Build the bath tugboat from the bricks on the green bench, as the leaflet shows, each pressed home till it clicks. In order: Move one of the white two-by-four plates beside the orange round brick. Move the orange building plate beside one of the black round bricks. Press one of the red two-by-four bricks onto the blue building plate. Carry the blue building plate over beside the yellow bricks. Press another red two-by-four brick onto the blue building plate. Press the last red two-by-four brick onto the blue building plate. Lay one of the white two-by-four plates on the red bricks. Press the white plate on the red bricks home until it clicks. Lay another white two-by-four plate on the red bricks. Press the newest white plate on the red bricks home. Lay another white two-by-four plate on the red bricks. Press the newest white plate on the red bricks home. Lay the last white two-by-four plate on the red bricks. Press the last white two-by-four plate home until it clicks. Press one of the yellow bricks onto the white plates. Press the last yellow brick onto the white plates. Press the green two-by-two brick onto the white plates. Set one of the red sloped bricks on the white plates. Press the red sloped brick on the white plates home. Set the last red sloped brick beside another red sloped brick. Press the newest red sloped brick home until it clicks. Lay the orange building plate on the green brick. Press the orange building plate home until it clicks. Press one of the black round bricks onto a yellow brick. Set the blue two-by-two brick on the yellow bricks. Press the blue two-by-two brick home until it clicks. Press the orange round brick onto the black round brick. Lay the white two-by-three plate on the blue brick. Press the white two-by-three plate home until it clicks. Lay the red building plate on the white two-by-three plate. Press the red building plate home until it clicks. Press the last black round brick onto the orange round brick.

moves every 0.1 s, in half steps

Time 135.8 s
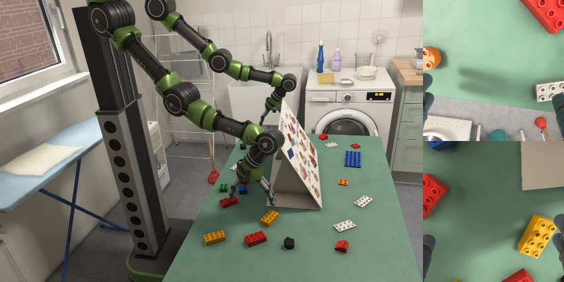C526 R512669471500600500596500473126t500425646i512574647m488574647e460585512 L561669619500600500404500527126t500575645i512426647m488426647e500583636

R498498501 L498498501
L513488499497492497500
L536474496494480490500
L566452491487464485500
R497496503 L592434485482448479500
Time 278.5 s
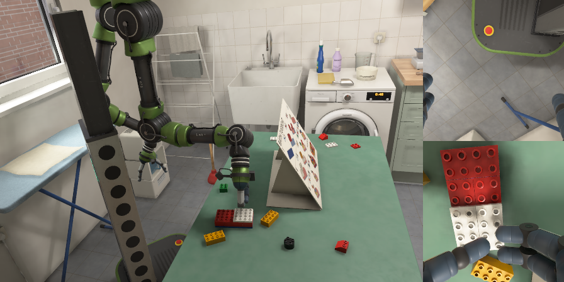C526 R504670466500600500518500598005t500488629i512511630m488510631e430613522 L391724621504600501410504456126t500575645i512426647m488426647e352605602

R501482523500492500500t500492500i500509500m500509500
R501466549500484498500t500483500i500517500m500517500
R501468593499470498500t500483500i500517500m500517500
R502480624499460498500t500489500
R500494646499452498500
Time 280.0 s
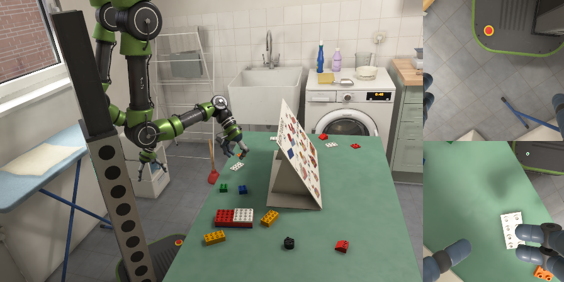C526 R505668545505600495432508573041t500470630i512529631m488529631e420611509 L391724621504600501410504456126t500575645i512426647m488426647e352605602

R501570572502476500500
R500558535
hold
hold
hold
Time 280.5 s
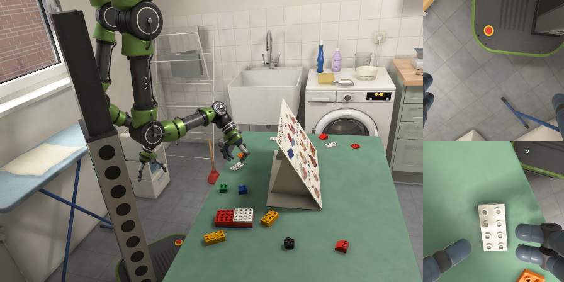C526 R505677551505600496427507568041t500470630i512529631m488529631e424612511 L391724621504600501410504456126t500575645i512426647m488426647e352605602

R498500500500500500500
hold
R500512500
R500530500
R500542500
R500538500
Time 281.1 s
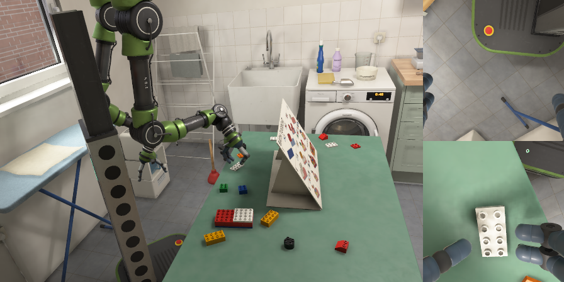C526 R505681551505600495427507568041t500470630i512529631m488529631e425612511 L391725621504600501410504456126t500575645i512426647m488426647e352605602

R500524500
hold
hold
hold
Rt500504500i500496500m500496500
R500500500t500512500i500488500m500488500
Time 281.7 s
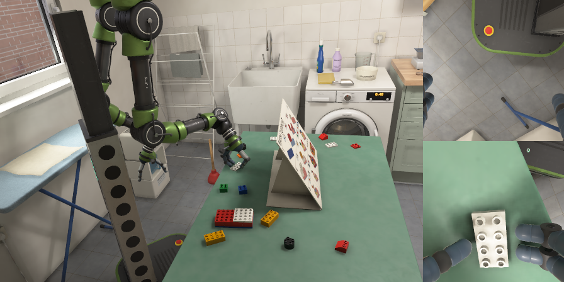C526 R505684552505600495427507568040t500471630i512528631m488528631e425612511 L391725621504600501410504456126t500575645i512426647m488426647e352605602

Rt500512500i500488500m500488500
Rm500492500
Rt500502499i500499499m500498499
Rt500502498i500499498m500498498
hold
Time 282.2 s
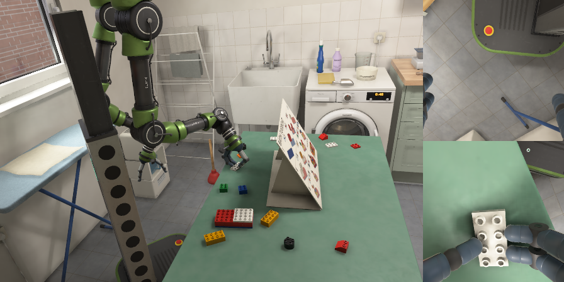C526 R505684552505600495427507568021t500481629i512519630m488519630e425612511 L391725621504600501410504456126t500575645i512426647m488426647e352605602

R500496498t500504498i500497499m500497499
R499484498t500504499i500497500
R501458488500504500500
R503434472500508500500
R509426434500520500500t500504498i500497499m500496499
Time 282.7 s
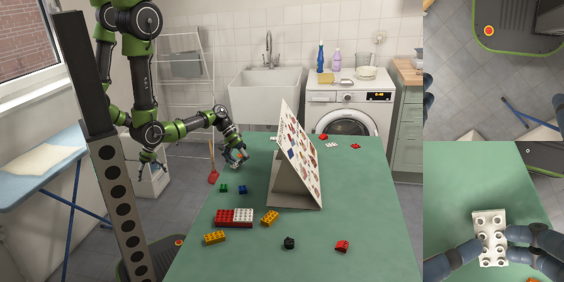C526 R506678550505600496428507569020t500481629i512519631m488519631e424612511 L391725621504600501410504456126t500575645i512426647m488426647e352605602

R510434398500530500500
R511456367500540500500
R504476353500544502500
R497492347500546502500
R487498345500548500500
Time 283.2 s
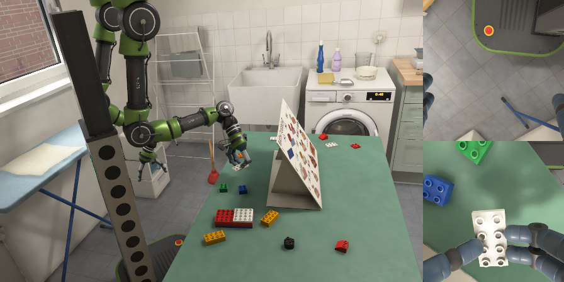C526 R507669524503600496449505586019t500482629i512518631m488518631e416611513 L391724621504600501410504456126t500575645i512426647m488426647e352605602

R479500345498548500500
R470500347498550500500
R462500349498548500500
R451500351498548500500
R442500355496548501500
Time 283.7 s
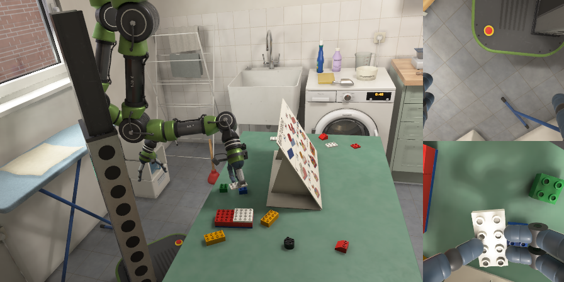C526 R501669492501600496482504598019t500482629i512518631m488518631e412610523 L391724621504600501410504456126t500575645i512426647m488426647e352605602

R435500357496548501500
R429502364496548501500
R427506374496544501500
R440524406496534501500
R459540439498522501500
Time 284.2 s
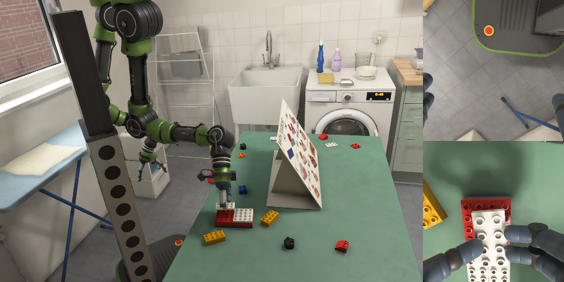C526 R487670465500600495514505599019t500482629i512518631m488518631e417611531 L391724621504600501410504456126t500575645i512426647m488426647e352605602

R478536470
hold
R499506498
R500502500498500500500
hold
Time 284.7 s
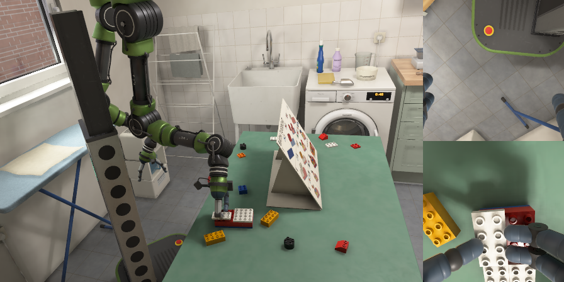C526 R485675461499600494519506598019t500482629i512518631m488518631e419611531 L391724621504600501410504456126t500575645i512426647m488426647e352605602

hold
hold
R506502499502500500500
R513504499504500501500
R513506499
R509506498
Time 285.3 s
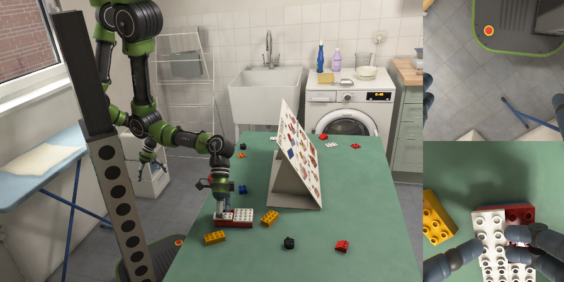C526 R486676461499600495519505598019t500482629i512518631m488518631e420611530 L391724621504600501410504456126t500575645i512426647m488426647e352605602

R502506499
R500506500500500498500
R498506500
R498506501
hold
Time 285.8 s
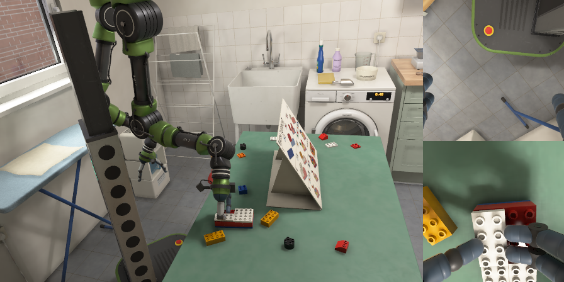C526 R487677460499600495519505598019t500482629i512518631m488518631e421611530 L391725621504600501410504456126t500575645i512426647m488426647e352605602

hold
R498504501t500502500
R498500501t500501500i500499500m500499500
R498496501t500499500i500501500m500501500
R498492500t500498500i500503500m500503500
R500484500504500499500t500496500i500504500m500504500
R500480500509500498500t500496500i500504500m500504500
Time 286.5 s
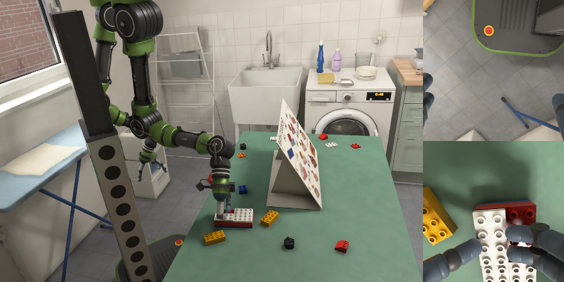C526 R487676460499600496519504598023t500480629i512520631m488520631e421611530 L391724621504600501410504456126t500575645i512426647m488426647e352605602

R500484500
Rt500498501
hold
hold
Rt500504500i500496500m500496500
Rt500512500i500488500m500488500
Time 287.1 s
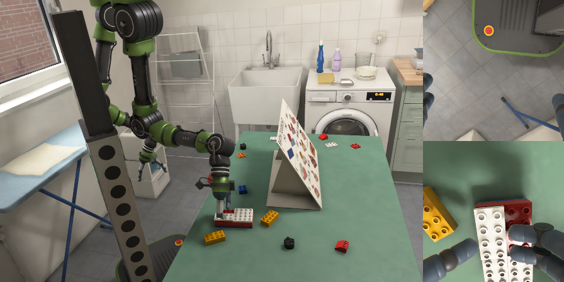C526 R487674461500600499519501598028t500477630i512522631m488522631e421611530 L391724621504600501410504456126t500575645i512426647m488426647e352605602

Rt500505498i500497499m500496499
Rt500502500i500498500m500498500
Rt500502500i500497500m500498500
Rt500508497i500493498m500494498
Rt500503500i500497500m500497500
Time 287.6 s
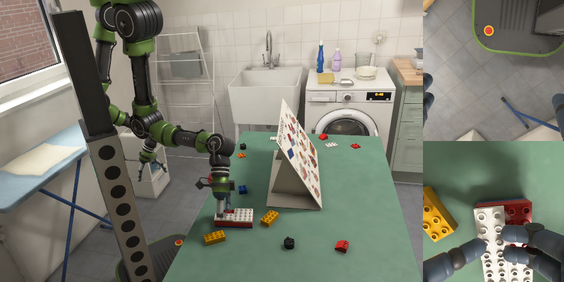C526 R487674461500600499519501598011t500486629i512514630m488515630e421611530 L391724621504600501410504456126t500575645i512426647m488426647e352605602

Rt500502499i500498499m500498499
Rt500507497i500494498m500494498
Rt500501500i500499500m500499500
Rt500504498i500496499m500496499
Rt500496503i500501502m500501502
hold
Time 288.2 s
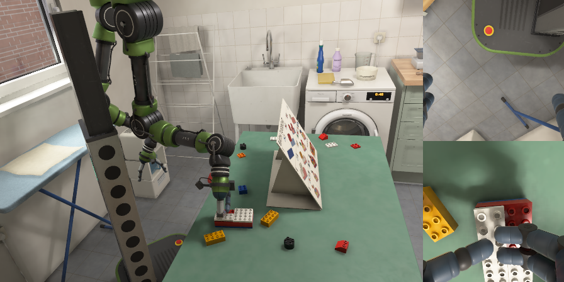C526 R487674461500600499519501598001t500491627i512509629m488510629e421611530 L391724621504600501410504456126t500575645i512426647m488426647e352605602

R498506500
R498514500
R498524500i500501500
R500530502
R500538502502500500500
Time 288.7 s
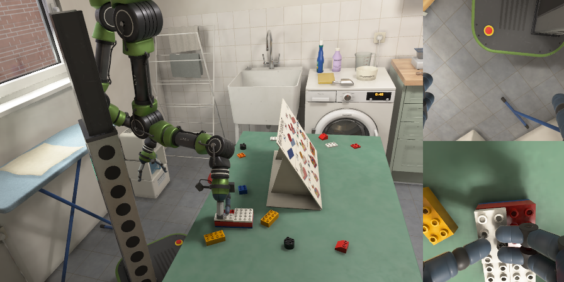C526 R487675460500600499519501598004t500489628i512511630m488511630e422611530 L391724621504600501410504456126t500575645i512426647m488426647e352605602

R499544504
R500540502t500498502
Rt500499502i500499501m500499501
R500526502t500502501i500497501m500497501
R500514502t500505500i500495500m500495500
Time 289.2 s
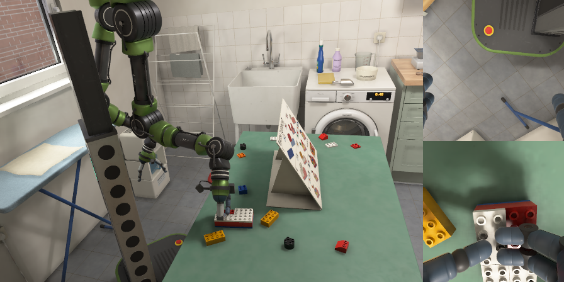C526 R487677461501600499518501598001t500491625i512509627m488509627e422611529 L391725621504600501410504456126t500575645i512426647m488426647e352605602

R498500500t500506499i500495500m500495500
R499482498t500503499
R499462498t500494504i500506505m500506505
R498448500m500507504
R498458501m500506503
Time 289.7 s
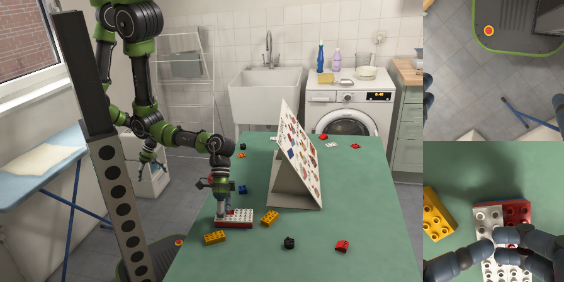C526 R487671460500600500519500598003t500489629i512510630m488510630e421611530 L391724621504600501410504456126t500575645i512426647m488426647e352605602

hold
hold
hold
R500482500t500498500i500502500m500502500
R500468500t500490500i500510500m500510500
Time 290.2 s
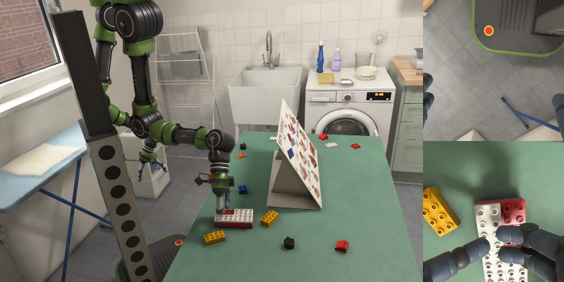C526 R486669461500600500519500598006t500488629i512511631m488512631e421611530 L391724621504600501410504456126t500575645i512426647m488426647e352605602

R500468500t500482500i500518500m500517500
hold
Rm500510500
R500498500
hold
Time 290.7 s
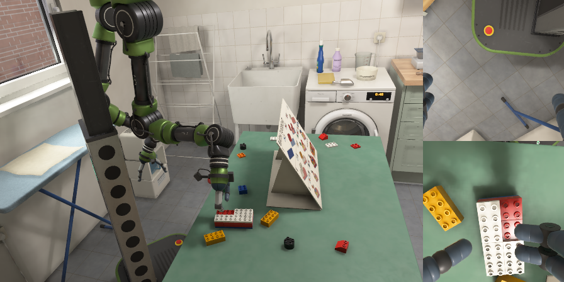C526 R487665461500600500519500598041t500470629i512529631m488529631e421611530 L391724621504600501410504456126t500575645i512426647m488426647e352605602

hold
hold
B500501500
B505506500
B513515500
B522527500
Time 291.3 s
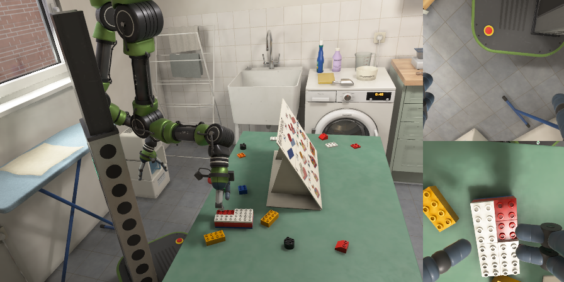C526 R487666464500600501519499598042t500470629i512529631m488529631e422611533 L392724625504600502410504456126t500575645i512426647m488426647e353605605

B529537500
B536544501
B540549501
B541550500
B539548500
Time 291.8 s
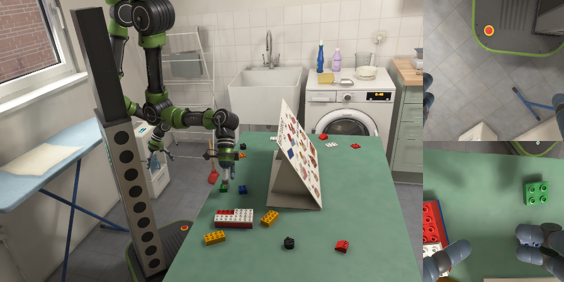C526 R494665496500600500518500598042t500470629i512529631m488529631e428611561 L399725656504600501410504456126t500575645i512426647m488426647e359605633

B534542500
B528535501
B520526500
B512515500
hold
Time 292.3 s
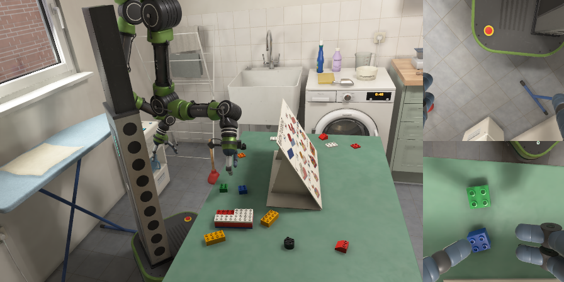C526 R498665514500600499518501598042t500470629i512529631m488529631e433611582 L402725673503600501410503456126t500575645i512426647m488426647e363605653

hold
hold
hold
hold
hold
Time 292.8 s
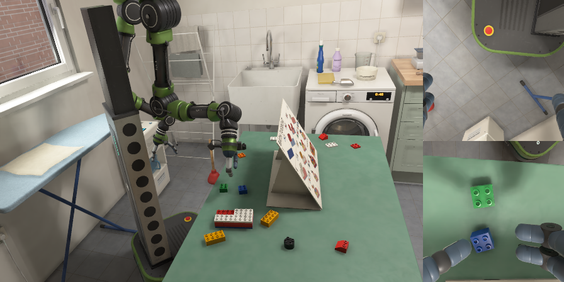C526 R498665512500600500518500598042t500470629i512529631m488529631e433611582 L402724672504600501410504456126t500575645i512426647m488426647e363605653

hold
hold
hold
hold
R511500540
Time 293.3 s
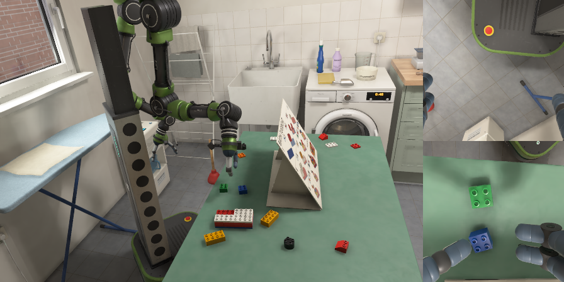C526 R498665512500600500518500598042t500470629i512529631m488529631e433611582 L402724672504600501410504456126t500575645i512426647m488426647e364605653

R524500582498500500500
R537498622
R544498636
R552498644498500501500
R559500643
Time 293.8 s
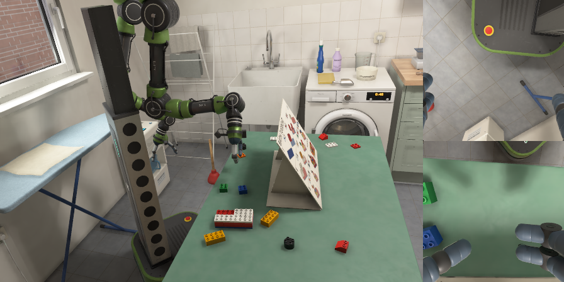C526 R507665538500600497518503598042t500470629i512529631m488529631e426610577 L402725673504600501410504456126t500575645i512426647m488426647e364605653

R567500641
R570500638500500500500
R576500637500498498500
R581500634501496496500
R586498631502492492500
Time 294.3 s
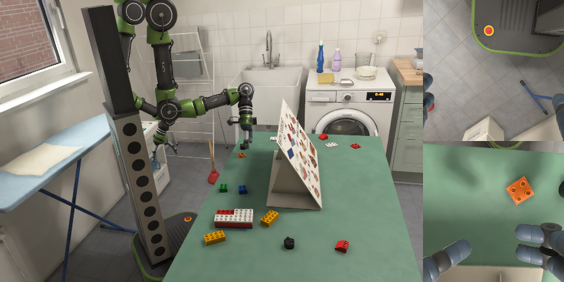C526 R522665566501600496517504598042t500470629i512529631m488529631e438613570 L402724672504600501410504456126t500575645i512426647m488426647e364605653

R591498628503490488500
R594498623503488486500
R599498620505490489500
R604498615504494493500
R609500612
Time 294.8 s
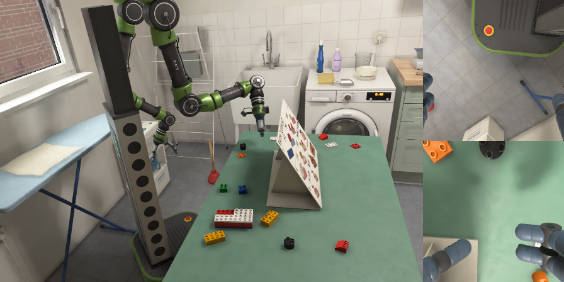C526 R543665592508600497511502599042t500470629i512529631m488529631e458612576 L402724672504600501410504456126t500575645i512426647m488426647e363605653

R609514602499504504500
R605530593497512514500
R582552571494514515500
R555566546495512513500
R524556520
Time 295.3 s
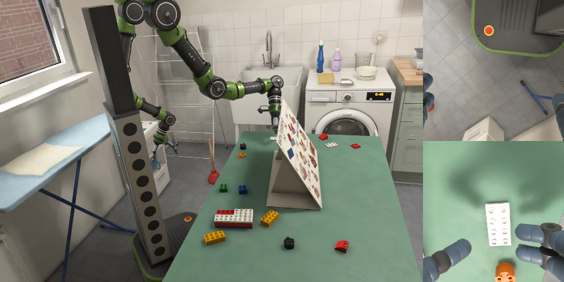C526 R561675609499600493517507598042t500470629i512529631m488529631e487601591 L403725673503600501410504456126t500575645i512426647m488426647e363605653

R507530506
hold
hold
R496500499500500500500
R498500500
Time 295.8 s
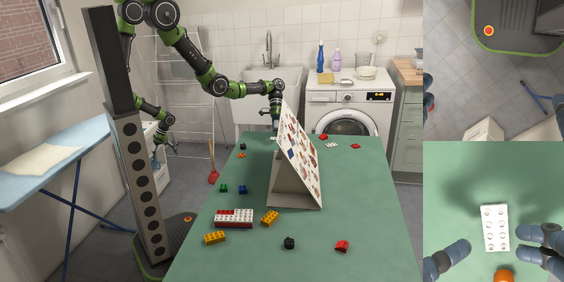C526 R561677609499600493518507598042t500470629i512529631m488529631e491599593 L402725672504600501410504456126t500575645i512426647m488426647e363605653

hold
R500508500
R500526502
R499540504
R499538504
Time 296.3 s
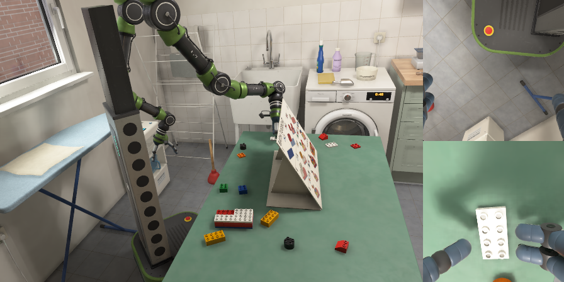C526 R562682609499600493518507598042t500470629i512529631m488529631e492598594 L402725673504600501410504456126t500575645i512426647m488426647e363605653

R498526501
R500510500500500500500
hold
hold
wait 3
R498500500t500507500i500492500m500492500
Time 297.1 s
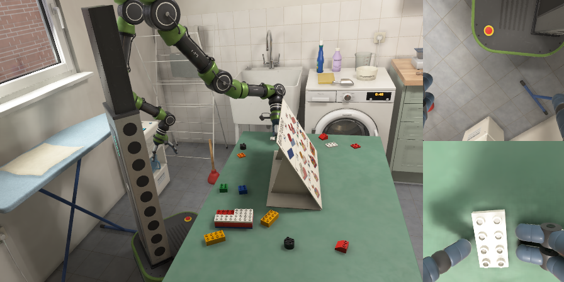C526 R562684609499600493518507598042t500470629i512529631m488529631e494596595 L402725673503600501410504456126t500575645i512426647m488426647e363605653

Rt500512500i500488500m500488500
Rt500512500i500488500m500488500
Rt500501500i500499500m500499500
Rt500501499i500499499m500499499
Rt500501498i500499498m500499498
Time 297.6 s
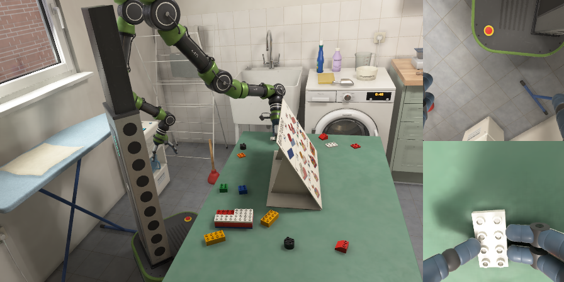C526 R562684610499600493518507598024t500479629i512520631m488520631e494596595 L402725673504600501410504456126t500575645i512426647m488426647e363605653

R499496498t500505498i500495498m500495498
R498490500t500504499i500496499m500496499
R495474495
R488448489
R472430469502498499500t500504498
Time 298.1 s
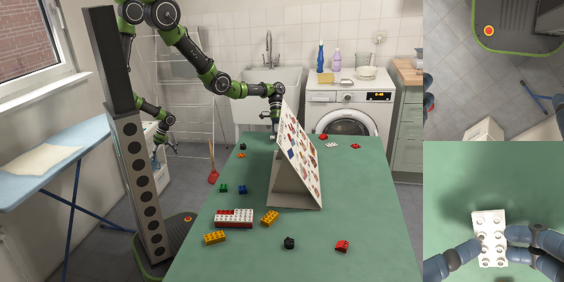C526 R561681609499600493518507598021t500480629i512518630m488518630e492598594 L403725673503600501410504456126t500575645i512426647m488426647e363605653

R446426440504494493500
R422440414504492491500
R406464392
R402482382500498498500
R404496377497504503500
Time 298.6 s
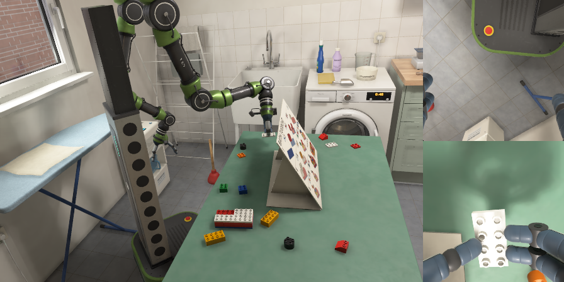C526 R547670592503600496514504599021t500480629i512519630m488519630e468610580 L402724672504600501410504456126t500575645i512426647m488426647e363605653

R406500375496506507500
R409500374496508507500
R411500372496506507500
R413500373
R416500369
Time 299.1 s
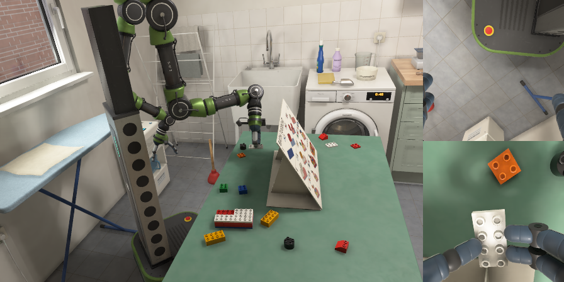C526 R528670565499600494518506598021t500480629i512519630m488519630e447613571 L402725673503600501410504456126t500575645i512426647m488426647e364605653

R418500368
R421500366
R423500365
R427500364498500500500
R430500362
